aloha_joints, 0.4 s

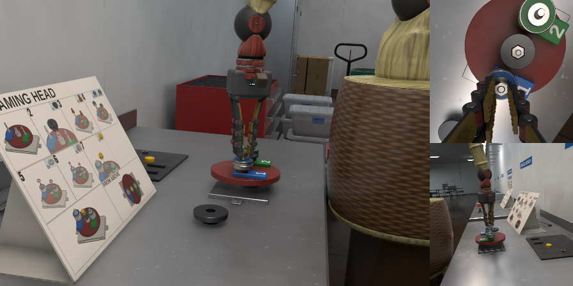R joints -18 9 46 111 0 13 81, 395 120 119, 0 0 -100, -89 -46 0, 16. Torso joints 407. Camera 264 1150 373, 19 -95 -23, -98 -20 5
[-0.316, 0.164, 0.806, 1.942, -0.007, 0.226, 1.412, 0.12, 0.407]

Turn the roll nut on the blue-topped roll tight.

[-0.318, 0.169, 0.799, 1.944, -0.011, 0.218, 2.058, 0.23, 0.407]
